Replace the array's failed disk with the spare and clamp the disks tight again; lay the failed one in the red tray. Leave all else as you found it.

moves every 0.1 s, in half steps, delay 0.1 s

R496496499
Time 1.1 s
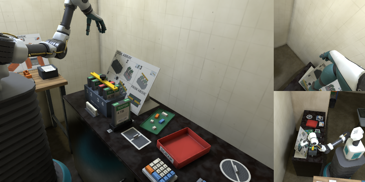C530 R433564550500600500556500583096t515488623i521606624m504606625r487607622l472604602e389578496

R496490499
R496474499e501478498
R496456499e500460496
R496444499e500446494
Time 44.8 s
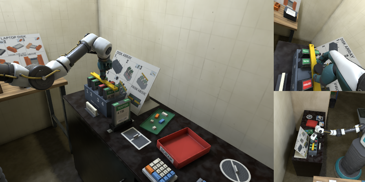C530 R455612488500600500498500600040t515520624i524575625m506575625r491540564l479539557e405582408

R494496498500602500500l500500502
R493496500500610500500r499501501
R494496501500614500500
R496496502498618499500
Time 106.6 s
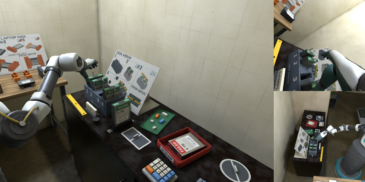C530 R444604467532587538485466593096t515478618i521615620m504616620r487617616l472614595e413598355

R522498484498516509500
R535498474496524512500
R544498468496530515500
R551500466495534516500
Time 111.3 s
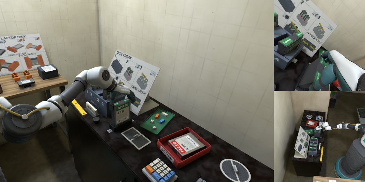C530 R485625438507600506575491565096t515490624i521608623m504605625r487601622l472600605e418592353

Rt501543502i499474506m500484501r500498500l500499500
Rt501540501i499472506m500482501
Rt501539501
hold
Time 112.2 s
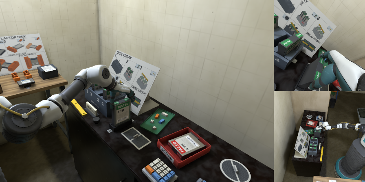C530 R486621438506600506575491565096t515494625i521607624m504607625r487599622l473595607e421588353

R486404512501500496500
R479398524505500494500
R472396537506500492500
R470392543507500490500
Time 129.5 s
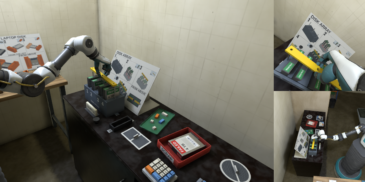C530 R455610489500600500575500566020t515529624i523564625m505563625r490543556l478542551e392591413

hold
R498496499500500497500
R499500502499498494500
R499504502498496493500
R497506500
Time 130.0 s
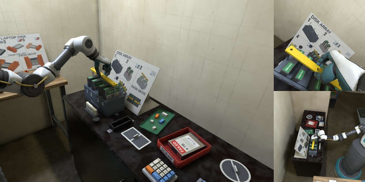C530 R455611489502600499575499567020t515529624i523564625m505563625r490543556l478542551e391591413

R498504499
R498506499t501530489i499487496
R498506499
R497506498
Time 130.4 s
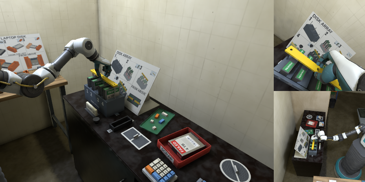C530 R455613489503600499574498567020t514529624i523564625m505564625r490543556l478542551e391592413

R497506498t502529489
R497506498t502528490i499488496
R497506498
R497506498t501527490i499489496m500486493
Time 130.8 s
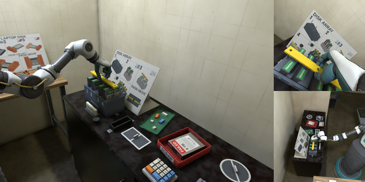C530 R455615489503600499574498567020t514528624i524564625m505563625r490543556l478542551e391593412

R497508498t501526491
R497508500m500486494
R497506500t502529489i498488496m500485493
Rt502530488i498487496m500484493
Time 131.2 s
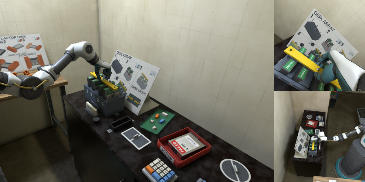C530 R455618489503600499574499567020t514528624i523564625m506563625r490543556l478542551e391593412

R497496498t502531488
Rt502532488
hold
Rt502527490i499488496m499486493
Rt500511497i500495499m500494498
Rt500499500i500501500m500501500
Rt500497500i499503500m500503500
Rt500496500i499505500m500504500
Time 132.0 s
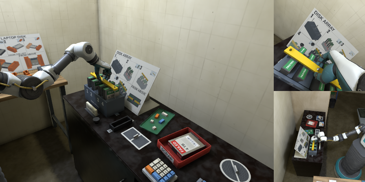C530 R455618489503600499574498567025t514526625i523566625m506566625r490543556l478542551e391593412

Rt500492500i500510500m500509500r500499504l500499503
Ri501506500m500507500
Rt500496500r500498507l501498506
Rt501500500l500499503
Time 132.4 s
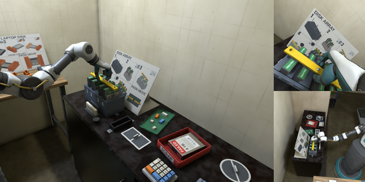C530 R455618489503600499574498567039t514519625i524573625m506573625r490541560l478540554e391593412

Rr500501503l500500503
Rr500500502l500500502
Rr500500502
Rr500499502
Rl501500501
hold
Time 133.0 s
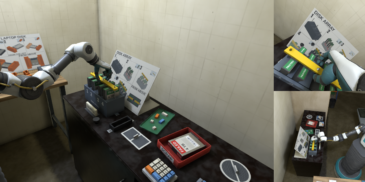C530 R455618489503600499574498567038t515520625i524573625m506574625r490541566l479540559e391593412

hold
R497470498t500495500i500505500m500505500l500499501
R497450490501500498500
R494454461508500493500
R492480427512500487500
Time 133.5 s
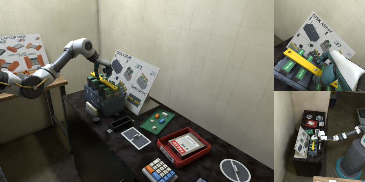C530 R455611487505600501574496567047t515516625i524578625m506578625r490541566l479539559e392594410

R490496400516500482500
R489500384518502479500
R487506380518502479500
R487512380518500479500
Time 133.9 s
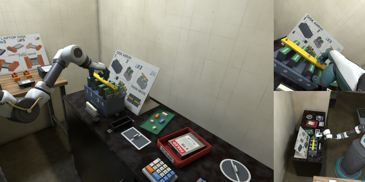C530 R454612466519597513573477564048t515516625i524578625m506579625r490541566l479539560e395610382

R487524388515500484500
R488546399508500493500
R491568418498500506500
R495590444488500519500
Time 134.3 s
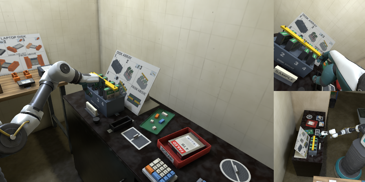C530 R453621445525595518571469563048t515516625i524578625m506579625r490541566l479539560e403608347

R498600469481500526500
R503600490477500530500
R502588501478500529500
R502566504482500521500
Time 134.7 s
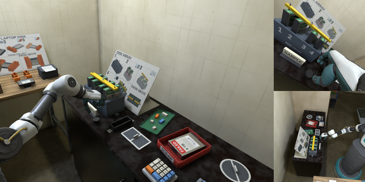C530 R452641441506600505575492565048t515516625i524578625m506579625r490541566l479539560e401609349

R499540502489500512500
hold
R497500500499500502500
hold
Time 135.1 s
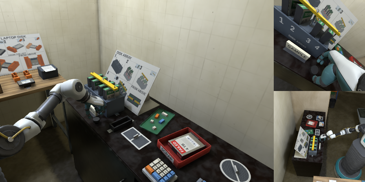C530 R452646441500600500575500566048t515516625i524578625m506579625r490541566l479539560e400611353

hold
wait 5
R500498500
hold
hold
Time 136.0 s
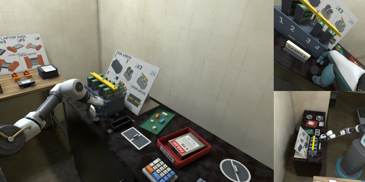C530 R452646441500600500575500566048t515516625i524578625m506579625r490541566l479539560e400611353

hold
R498512499t500505500i500499500m500498500
R498530499t501512499i499495500m500495499r500500499l500500499
R498540499t500506499i500498500m500498499r500499500l501500500
R498534499t500498500i500499500m500499500r500500501
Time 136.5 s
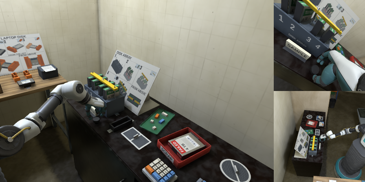C530 R452651441500600500575500566038t516523624i523575625m506575625r490540565l478539559e398612353

R497520500r500500501l500500501
R497506500
hold
Rt500505500i500495500m500495500
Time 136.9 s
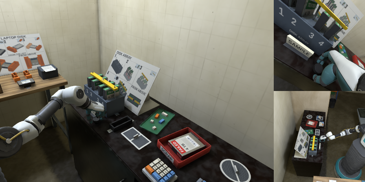C530 R452655441500600500575500566042t515519624i524576625m506576625r490540566l478539560e396613354

hold
Rt500505500i500495500m500495500
Rt500505500i500495500m500495500
Rt500507498i500497499m500497499l501500499
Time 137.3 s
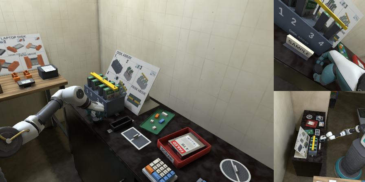C530 R453655441500600500575500566032t515523625i524570625m506570625r490540566l478539560e396613354

Rt502521494i499490498m500491497r500500497l501500498
Rt503534487i498484495m499485494l501500497
Rt504536486i498482495m499483493r500500497
Rt504536485i497480493m499481492r500500497l501500497
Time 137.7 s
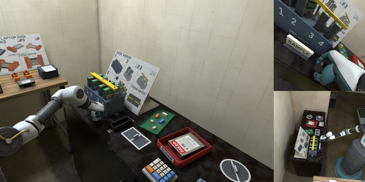C530 R453655441500600500575500566028t516527624i524570625m506569625r490540563l479539557e396613354

Rt503534486i497480494m500482493r500500497
Rt503531488i497482495m500483494r500500497l500500498
Rt502528490i498484496m500486495r500500497l500500498
R497484500t502522493i499488497m500489496l500500498
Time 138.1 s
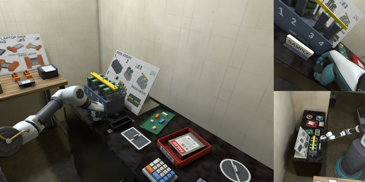C530 R453655441500600500575500566028t516527624i523569625m506569625r490540560l479539554e396613354

R496460502501500498500t501518495i499490498m500491497r500501497l500501498
R494440511504492495500t501515496i499491498m500492497l500501498
R486430525506480489500t500513497i499492498m500494498
R482428537508470486500t500512497r499501499l500501499
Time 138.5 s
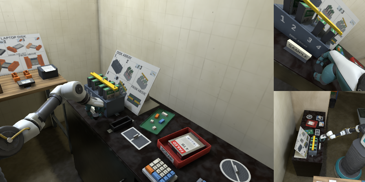C530 R452645443503600502571496570029t515526624i524569625m506569625r491541557l479540552e399611353

R479428542510464483500t501516496i499491498m500492498
R479430542510464483500t501520495i498490498m500491497r499501499l500501499
R480430540509464482500t502521493i498489497m500490496r500502499l500501499
R480428543509464482500t501521494
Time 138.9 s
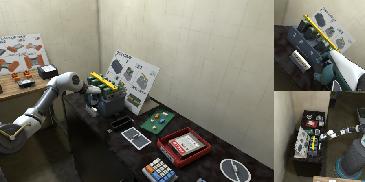C530 R448631452514598510551484584029t515526624i524569625m506569625r490542556l478541551e402609354

R482430544510464483500t501520494m500491497
R484432545508464486500
R487432548507464488500t502522493
R493436552502462491500m500490496
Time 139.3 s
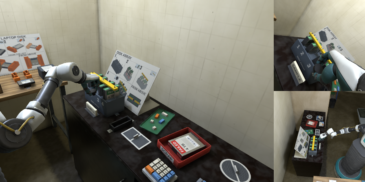C530 R446618461520596520526475593028t515526624i524569625m506569625r490543556l478542551e405607359

R501442556498460493500
R507450560493462500500
R514460561486464505500
R522470561483466510500
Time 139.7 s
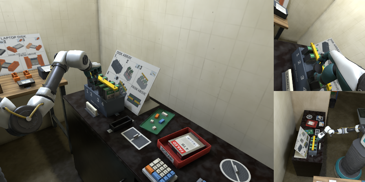C530 R447609473516597520501479598028t515526624i524569625m506569625r490543556l478542551e408601376

R526480559479470512500
R528486553479474512500
R522488547480478510500
R520490537483482510500
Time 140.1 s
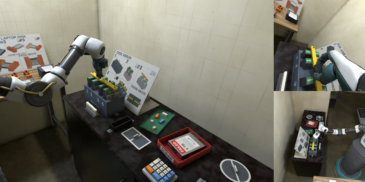C530 R453606484505600508483493598028t515526624i524569625m506569625r490543556l478542551e408587401

R513496530487486508500
R509502522489490504500
R503506512493492502500t502522493i498488497
hold
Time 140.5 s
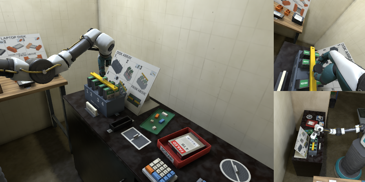C530 R455607489499600500474500597028t515526624i524569625m506569625r490543556l478542551e406571413

hold
hold
hold
hold
hold
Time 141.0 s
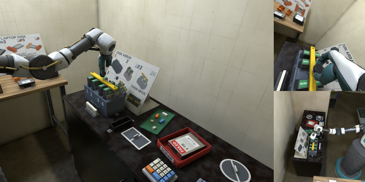C530 R455607489500600500474500597028t515526624i523569625m506569625r490543556l478542551e406571413

hold
hold
R494496495
hold
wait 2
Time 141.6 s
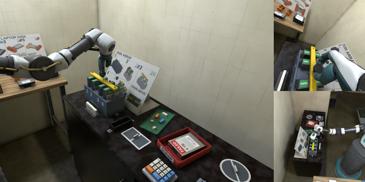C530 R455608489500600500474500597028t515526624i523569625m506569625r490543556l478542551e406572413

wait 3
R498500496
R500504497
R500508497
R497508498
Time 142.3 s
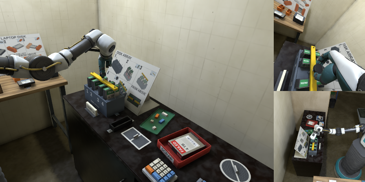C530 R456609489500600500474500597028t515526624i523569625m506569625r490543556l478542551e406571413

R496508499
R496508499
hold
hold
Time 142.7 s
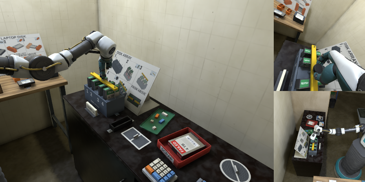C530 R455611489499600500474500597028t516526624i523569625m506568625r490543556l478542551e406572413

Rt500523493i499487497
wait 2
R498496496500528497500
R496496495500554497500t500521494i498488497m500491497
R496496495501566498500
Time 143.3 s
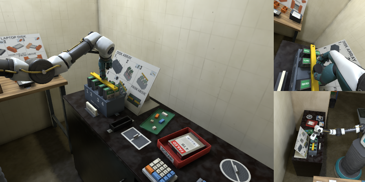C530 R455611489501600500491500600028t515526624i525569625m506569625r490543556l478542551e405579410

R496496495500578500500t501519495i498489497
R495496496500594500500
R495496496500606500500t502518495
R496496495500612500500
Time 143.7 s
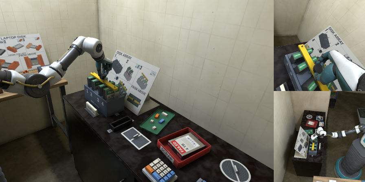C530 R455611489500600500550500587029t514526624i524569625m507569625r490543556l478542551e397591409

R496496495500614500500t503517495m500491497
R496496495497616500500i498489497
R495496496497610500500
R495496496498600499500t501520495i498488497m499490497
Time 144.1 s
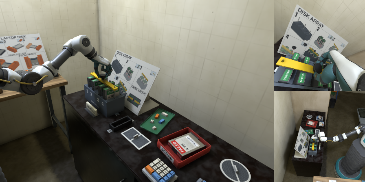C530 R455611489499600501596500526029t516526624i525569625m507569625r490543556l478542551e387587419

R495496496498588499500t501518495i498489497m499491497
R496496495498568499500t500507498i499496499m500496499
R496496495497548500500t500499500i500501500m500501500
R496496495499526502500t500497500i500503500m500503500
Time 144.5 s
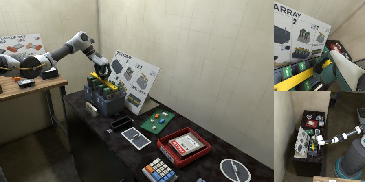C530 R455611489501600500598499478031t516524624i524570625m507569625r490543556l478542551e385574428

Rt500496500i500505500m500505500
Rt500495500i500505500m500505500r500498504l500499503
Ri500503500r500499503
Rt499498500i499501500r500498507l501498506
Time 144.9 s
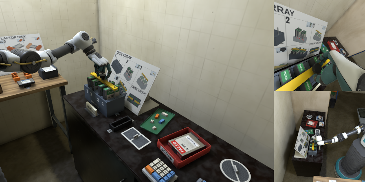C530 R455611488500600500596500473041t516519624i525575625m507575625r490542559l478541553e385572428

Rl501499503
Rr500500504l500500502
R496496499r500500502l500500502
Rr500500502
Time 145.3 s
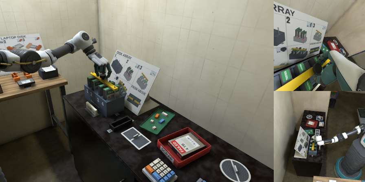C530 R455611489500600500596500473042t515519624i524575625m507575625r490541564l478540556e385571429

hold
Rr500500502l500500502
hold
Rl501500501
R497496498500490500500
R497496498500468500500r500499500
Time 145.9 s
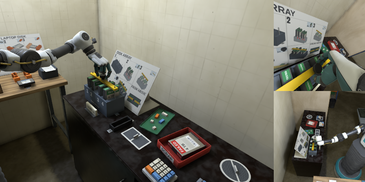C530 R455611489500600500597500474042t515519624i524575625m507575625r490541566l479539559e385572428

R497496498501448498500
R497496498501438498500
R497494498500422500500
R498496499500404500500
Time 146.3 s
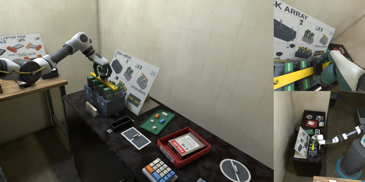C530 R455611489500600500600500510042t515519624i524575625m507575625r490540566l479539559e386586421

R500496497500390500500
R498496496500386500500
R498494496500386500500
R498496499500384500500
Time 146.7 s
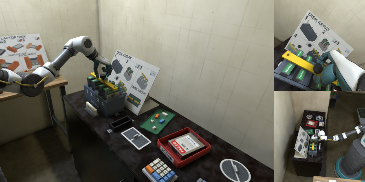C530 R455611488500600499566501575042t515519624i524575625m507575625r490540566l479539559e395591410

R498494499502388501500
R498494499502396501500
R498494499502412501500t500505500i500495500m500495500
R498494499502438501500
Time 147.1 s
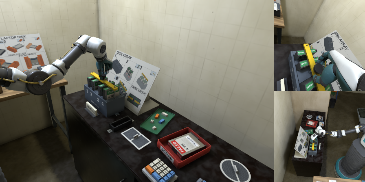C530 R455611489501600499497501600042t515519624i524575625m507575625r490540566l479539559e405579410

R497494498502478501500t500505500i500495500m500495500
R495496496500526500500i500499500m500499500
R495496496500560500500t501515496i499493498m499493497r500501498l500500499
R495498496500580500500t503529490i498486496m499486494r500500497l500500497
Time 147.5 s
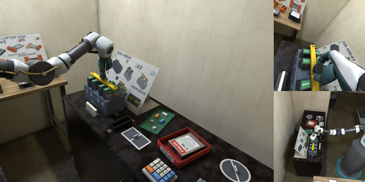C530 R455611489500600500492500600032t515524624i524570625m507571625r490540566l479539559e404582409

R497496498500594500500t504533487i498483495m499482493r500500497
R497496498500606500500t503530489m499483494r500500497
R496496499500612500500t503529489m499482494r500500497l501501498
R497496498500614500500t503526491i498485496m499484495r500500497l501501498
